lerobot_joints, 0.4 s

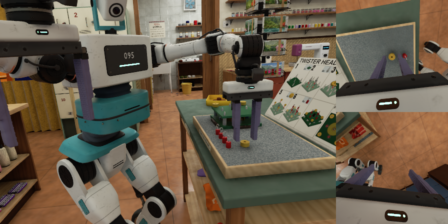R joints -3 110 25 116 -63 100 -147, 330 -386 219, 0 0 -100, 0 -100 0, 128. L joints 98 13 -100 69 -80 86 4, 541 59 70, 0 0 -100, -77 -63 0, 42. Torso joints 262. Base. Camera 707 -564 333, -56 78 -28, 82 57 -6
{"right_j1.pos": -2.7, "right_j2.pos": 109.6, "right_j3.pos": 24.5, "right_j4.pos": 115.7, "right_j5.pos": -62.7, "right_j6.pos": 99.7, "right_j7.pos": -147.2, "right_grip.pos": 100, "left_j1.pos": 98.2, "left_j2.pos": 13.3, "left_j3.pos": -99.6, "left_j4.pos": 69.4, "left_j5.pos": -79.7, "left_j6.pos": 85.7, "left_j7.pos": 4.3, "left_grip.pos": 33, "t1.pos": 262.3, "forward.pos": 0.0, "left.pos": 0.0, "turn_left.pos": 0.0}

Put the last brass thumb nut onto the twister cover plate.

{"right_j1.pos": -2.7, "right_j2.pos": 109.6, "right_j3.pos": 24.5, "right_j4.pos": 115.7, "right_j5.pos": -62.7, "right_j6.pos": 99.7, "right_j7.pos": -147.2, "right_grip.pos": 100, "left_j1.pos": 96.4, "left_j2.pos": 13.3, "left_j3.pos": -100.5, "left_j4.pos": 69.5, "left_j5.pos": -81.0, "left_j6.pos": 83.8, "left_j7.pos": 4.4, "left_grip.pos": 33, "t1.pos": 262.3, "forward.pos": 0.0, "left.pos": 0.0, "turn_left.pos": 0.0}
